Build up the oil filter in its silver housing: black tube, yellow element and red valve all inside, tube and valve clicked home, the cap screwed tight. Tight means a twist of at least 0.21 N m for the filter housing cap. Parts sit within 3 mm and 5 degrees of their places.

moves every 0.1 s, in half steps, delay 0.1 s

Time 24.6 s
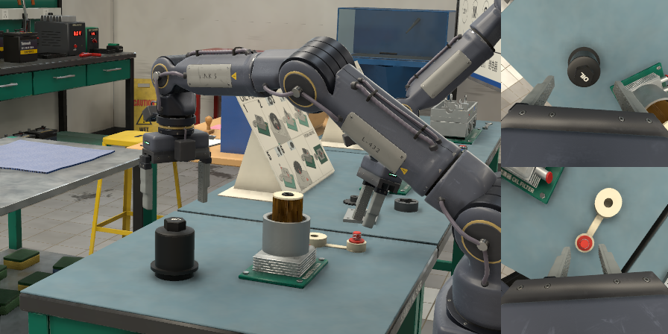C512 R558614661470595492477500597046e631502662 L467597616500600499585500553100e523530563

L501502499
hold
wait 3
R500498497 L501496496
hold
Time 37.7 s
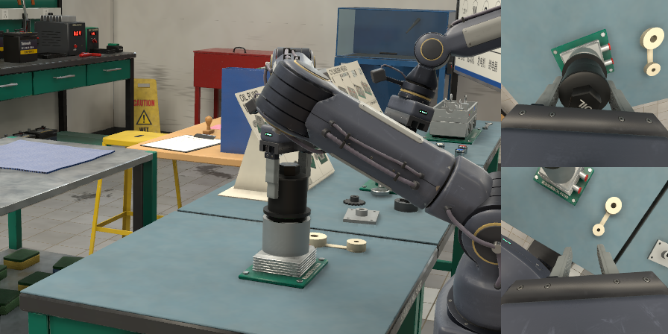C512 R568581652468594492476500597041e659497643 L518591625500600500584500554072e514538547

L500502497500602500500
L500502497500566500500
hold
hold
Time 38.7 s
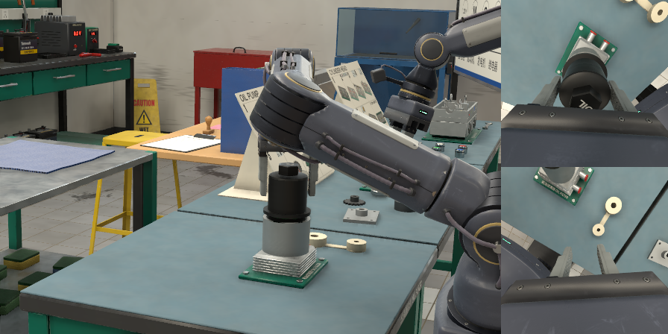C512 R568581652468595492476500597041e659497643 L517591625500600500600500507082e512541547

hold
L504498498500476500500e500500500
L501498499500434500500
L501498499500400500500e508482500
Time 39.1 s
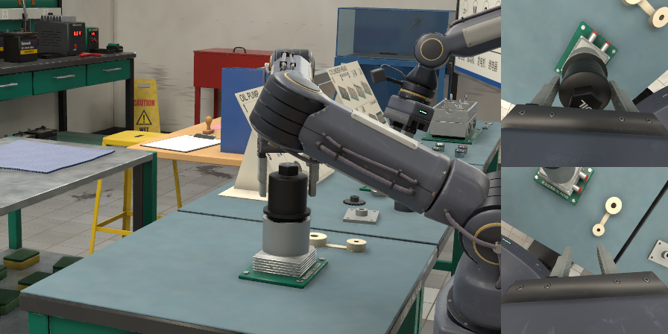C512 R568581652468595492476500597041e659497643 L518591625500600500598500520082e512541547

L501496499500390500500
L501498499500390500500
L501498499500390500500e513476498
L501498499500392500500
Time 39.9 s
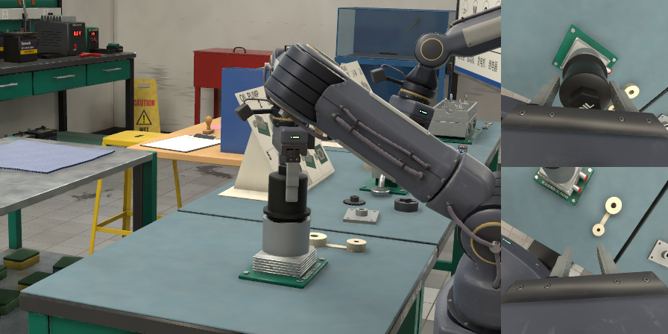C512 R568581652468595492476500597041e659497643 L518591625500600500471500596082e519529546

L501498499500390500500e517478502
L501498499500390500500
L501498499500388500500
L501498499500390500500
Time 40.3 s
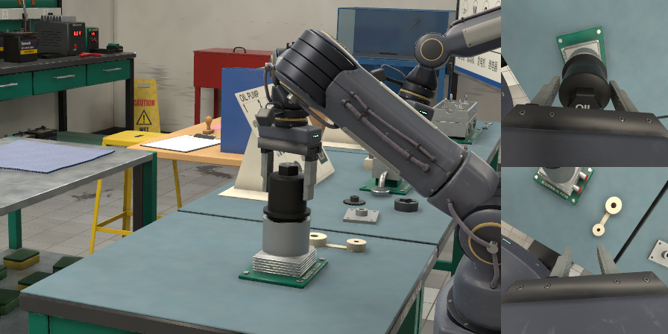C512 R568581652468595492476500597041e659497643 L518591625500600500410500545082e523524547

L503498497500392500500e514482505
L501498499500390500500
L501498499500392500500
L501498499500390500500
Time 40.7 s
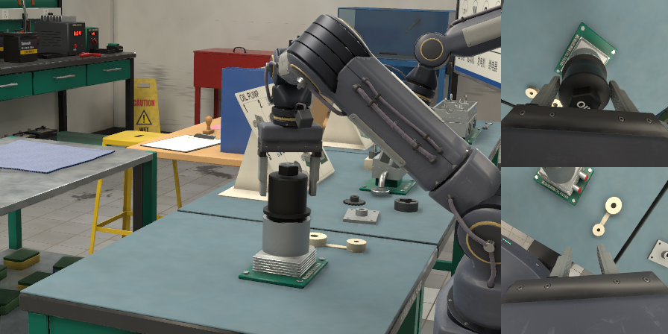C512 R568581652468595492476500597041e659497643 L518591625500600500405500468082e527519548

L501498499500390500500
L501498499501390499500e517484505
L501498499501392499500
L500500497500392500500
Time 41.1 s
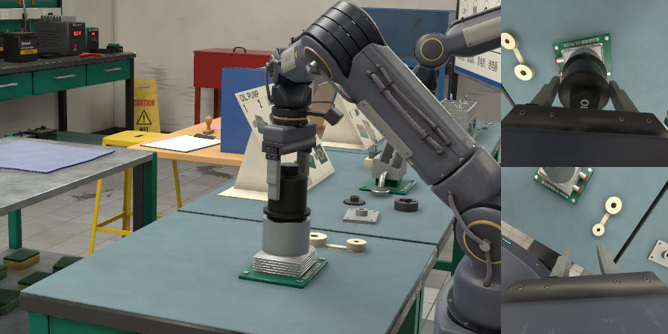C512 R568581652468595492476500597041e659497643 L518591625500600500457500410082e531515549

L501498499500392500500
L501498499500392500500e517486508
L501498499500390500500
L501498499500390500500
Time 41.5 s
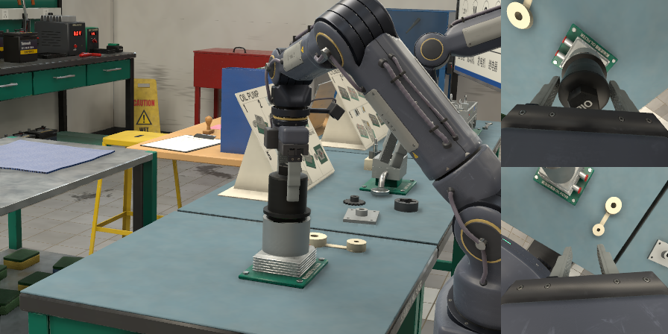C512 R568581652468595492476500597041e659497643 L518591625500600500534500406082e536512551

L501498499500390500500
L501498499500392500500
L501498499500392500500e517490508
L501498499500392500500
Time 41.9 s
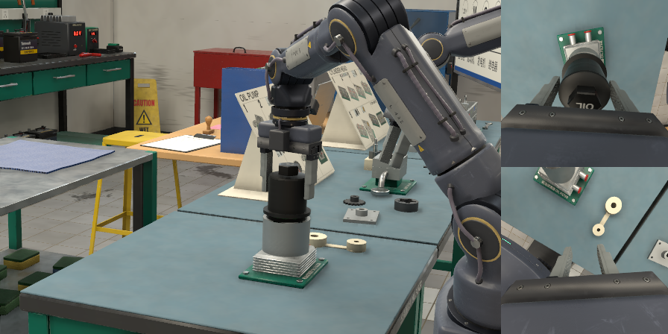C512 R568581652468595492476500597041e659497643 L518591625500600500591500458082e540509554

L500498497500390500500
L501498499500414500500
L503498497500454500500
hold
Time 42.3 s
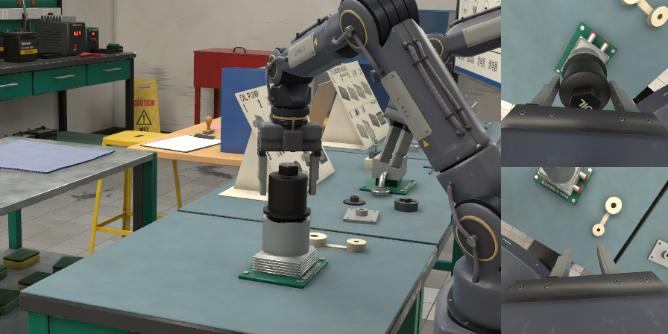C512 R568581652468595492476500597041e659497643 L518591625501600500599499517082e544507555

hold
L501500499500502500486
hold
hold
hold
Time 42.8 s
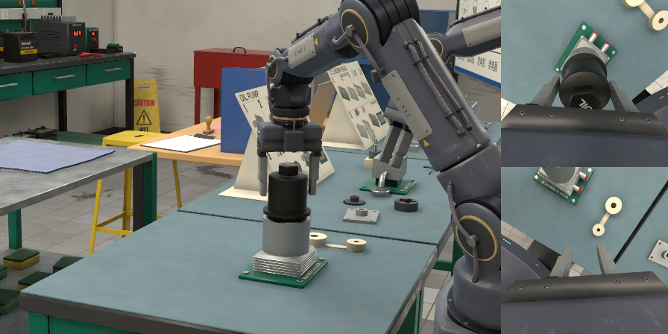C512 R568581652468595492476500597041e659497643 L518591625501600500599499516075e544507555

hold
hold
L501498499501524501500
L501498499501566501494
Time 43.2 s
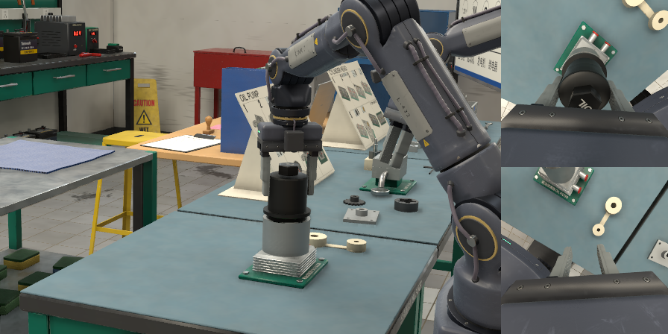C512 R568581652468594492476500597041e659497643 L518591625501600500599499510072e544507555

L501498499500596500500e475514488
L501498499500608500500
L501498499501610501500
L501498499501608501500
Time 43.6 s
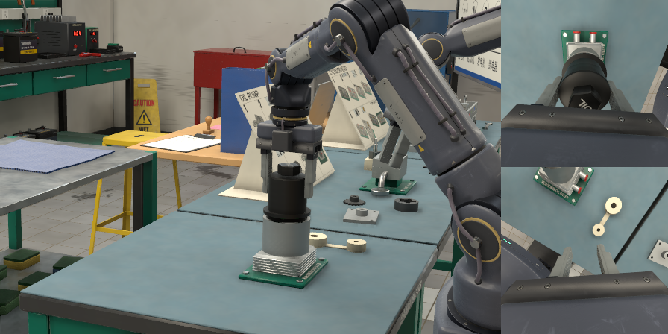C512 R568581652468594492476500597041e659497643 L518591625501600500580499440072e539510553

L501498499501610501500
L501498499501612501500e474518487
L503498497501608501500
L503498497503608500500
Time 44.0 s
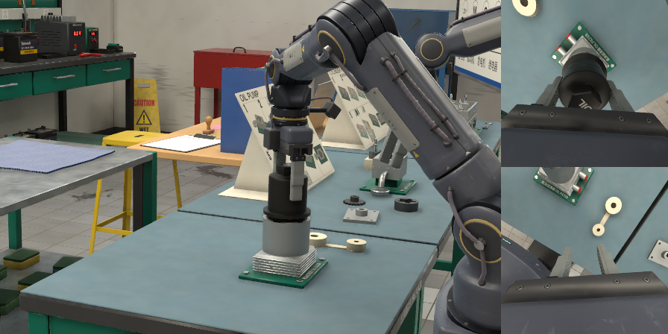C512 R568581652468594492476500597041e659497643 L517591625500600500513500401072e534513551

L503498497501610499500
L503498497501608499500
L503498497501610499500e474522490
L503498497501608499500
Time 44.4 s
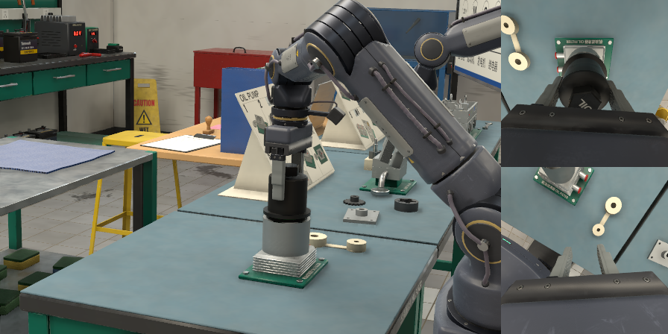C512 R568581652468594492476500597041e659497643 L518591625500600500447500415072e531515550

L501498496501610499500
L501498496501610499500
L501498496501608499500e476526491
L501500496501610499500
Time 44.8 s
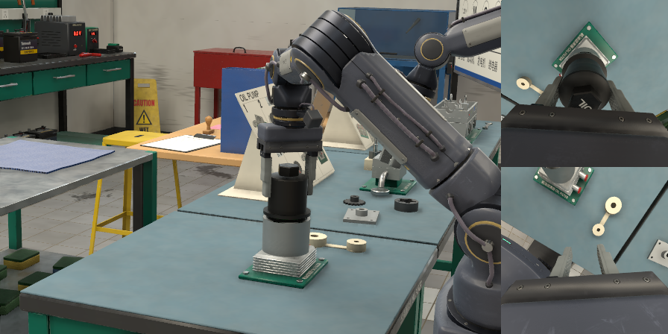C512 R569581652468594492476500597041e659497643 L518591625500600500401500489072e526521548

L501498496501608499500
L501500496500610500500e477526495
L501500496500610500500
L500500494500610500500
